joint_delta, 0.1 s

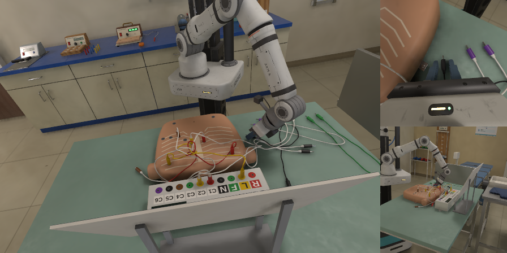R joints -55 56 90 -6 70 -7, 347 369 800, -24 -53 -82, -91 41 0, 27. Torso joints 499. Base. Camera 992 486 1374, -67 -41 -62, -42 90 -14

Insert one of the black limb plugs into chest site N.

R500499500500501500473 B500500500
